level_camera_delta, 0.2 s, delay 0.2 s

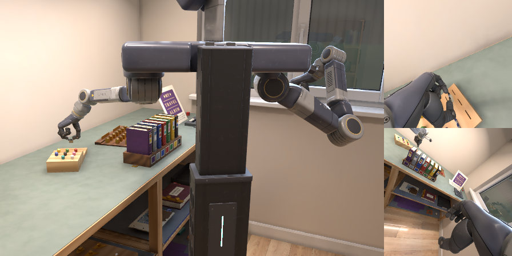R 435 299 1459, -2 99 14, -72 -11 68, 50, tips 15 14 124, 21 79 125, 4 79 125, -13 80 122, -27 82 109. L -554 523 1579, 3 100 2, 100 -3 -6, 10, tips 18 -29 107, 18 -63 108, 6 -45 63, -10 -43 56, -22 -42 51. Base. Camera 590, 0 28 96, 100 -2 0

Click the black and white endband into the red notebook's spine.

R501500500500500500501t500500500i500501500m500500500r500500500l500500500 L572473501503535495490t500494498i501507497m500500500r500500500l500500500 B500500500
